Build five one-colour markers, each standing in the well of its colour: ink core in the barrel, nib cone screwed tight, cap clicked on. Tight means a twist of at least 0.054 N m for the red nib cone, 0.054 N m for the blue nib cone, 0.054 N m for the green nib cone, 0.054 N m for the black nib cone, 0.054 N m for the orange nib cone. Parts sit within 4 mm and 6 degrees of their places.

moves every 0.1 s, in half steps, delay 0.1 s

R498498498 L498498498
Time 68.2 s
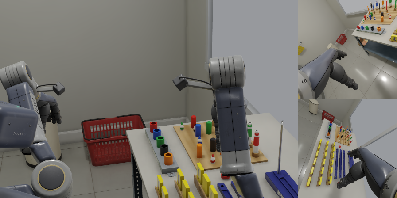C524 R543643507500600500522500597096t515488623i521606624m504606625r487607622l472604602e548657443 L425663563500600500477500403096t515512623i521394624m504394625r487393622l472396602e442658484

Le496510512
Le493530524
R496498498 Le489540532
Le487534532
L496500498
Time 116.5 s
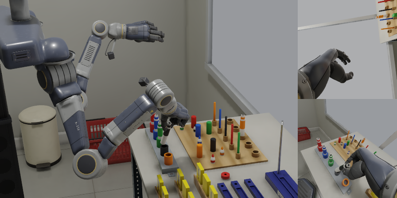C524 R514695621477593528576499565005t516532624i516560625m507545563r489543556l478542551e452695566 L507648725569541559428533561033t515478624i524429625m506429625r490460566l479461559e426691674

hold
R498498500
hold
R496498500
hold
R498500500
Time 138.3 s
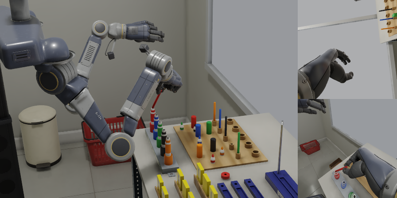C524 R510678663467586539576499565000t515534625i517551625m506545563r490543556l478542551e473692586 L507648725569541559428533561033t515478624i524429625m506429625r490460566l479461559e426692674

R492496504492500492500
R488494508492500490500
R488494510492500492500
R488494512490500492500
R490494510490500490500
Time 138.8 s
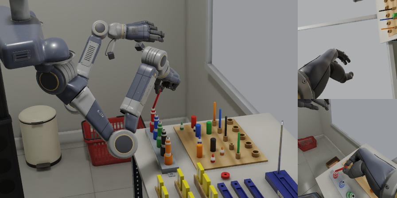C524 R508678664473591533576499565000t515534625i517551625m506545563r490543556l478542551e475691586 L507648725569541559428533561033t515478624i524429625m506429625r490460566l479461559e426692674

R488496510492500490500
R488496510492500492500
R488496510490500492500
R488496510490500492500
R488496510490500490500
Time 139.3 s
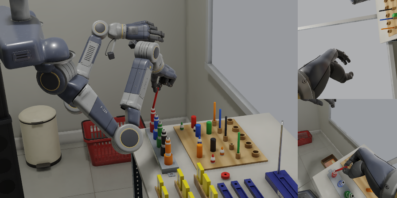C524 R506677666481595524576499565000t515534625i517551626m506545563r490543556l478542551e479687588 L507648725569541559428533561033t515478624i524429625m506429625r490460566l479461559e426692674

R488496510490500490500
R488498510490500492500
R488500510492500492500
R488500510492500492500e514484506
R492498508494500494500
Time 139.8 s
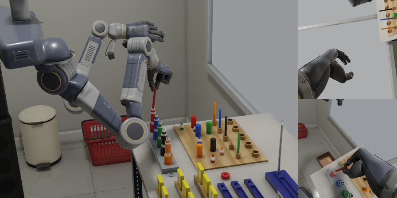C524 R504677669488598515576499565000t515534625i517552626m506545563r490543556l478542551e483684590 L507648725569541559428533561033t515478624i524429625m506429625r490460566l479461559e426692674

hold
hold
R486506512488500488500
R477514523477498481500
R481526519482498487500
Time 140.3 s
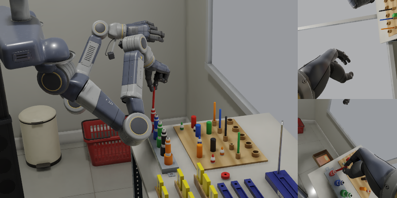C524 R502678671496600507575499566000t515534625i517552626m506545563r490543556l478542551e486681592 L507648725569541559428533561033t515478624i524429625m506429625r490460566l479461559e426692674

R490542506t503515495i501495497
R496558500
R498564498e461540475
R498560498e463534477
R498548500e469530483
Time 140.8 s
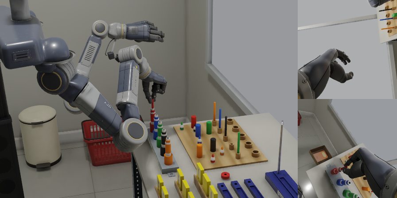C524 R501692672499600501575500566000t515534624i517552626m506545563r490543556l478542551e481686591 L507648725569541559428533561033t515478624i524429625m506429625r490460566l479461559e426691674

R498526500
hold
R498500500
hold
Rt502511497i501496498
R498500500500502500500t500504499i500499500
Rt500499500i500501500
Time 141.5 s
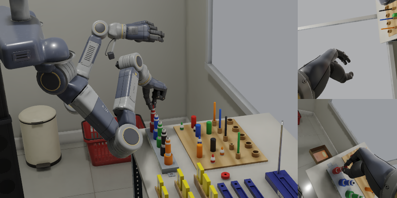C524 R501697672499600501575500566000t515534625i517552626m506545563r490543556l478542551e477690589 L507648725569541559428533561033t515478624i524429625m506429625r490460566l479461559e426692674

R498500500500502500500t500498500i499502501
R498496500500504500500t500497500i499503501
R506482500t500497500i499505501
R520468499500502498500t500489500i498516500m500499505r500498504l500499504
R550472499500506498500t500493500m500498507l500499503
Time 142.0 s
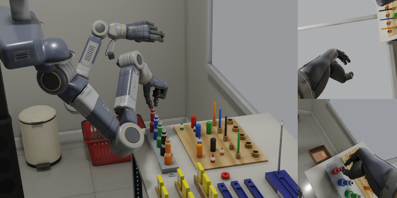C524 R503695672499600501577500564006t515530625i516556627m506545563r490543556l478542551e478689590 L507648725569541559428533561033t515478624i524429625m506429625r490460566l479461559e426692674

R578482498500510500500t500498500i499511499m500499507r500498507l501498506
R594492497500510500500t500503500i500502499m500501504r500500504l501499503e524470501
R600500497500510500500m500500502r500500504l500500503e522472501
R600504497500512498500m500500502l500500502e520476507
R598506497500512498500m500500502r500500502l501499502e520476511
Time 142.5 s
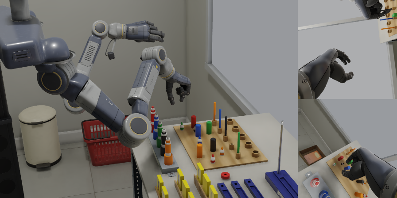C524 R527692671499600501582500557015t515527625i515568626m506544572r490541563l478540557e485681591 L507648725569541559428533561033t515478624i524429625m506429625r490460566l479461559e426692674

R600508497500510498500m500500502r500500502l501500501e520474515
R600510497500510498500l501500501e521472521
R600512497500512498500r500499501e521470527
R596514497500512498500m500500501e521470529
R576516498498508498500
